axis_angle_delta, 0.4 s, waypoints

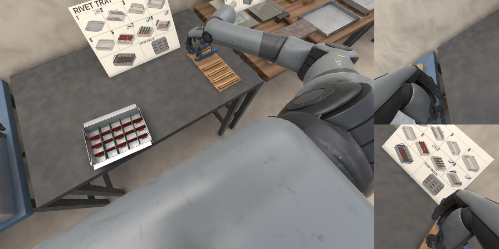R 635 -378 905, 3 2 -100, 97 24 3, 29, tips 17 24 123, 26 70 124, 6 70 124, -13 40 66. L 597 414 949, 0 0 -100, -96 -28 0, 12, tips 16 -32 123, 25 -61 125, 6 -61 125, -13 -40 67. Base. Camera 102 -30 1457, 36 -21 -91, -50 -87 0

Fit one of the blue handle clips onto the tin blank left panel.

right position: 2.0 -7.6 -0.6; rotation: -0.04 0.06 -1.00 10.3; gripper: 2.9; thumb: 0.0 0.0 0.0; index: 0.0 0.0 0.0; middle: 0.0 0.0 0.0; ring: 0.0 0.0 0.0
left position: 0.0 0.0 0.0; gripper: 1.3; thumb: 0.0 0.0 0.0; index: 0.0 0.0 0.0; middle: 0.0 0.0 0.0; ring: 0.0 0.0 -0.1
base: 0.0 0.0 0.0
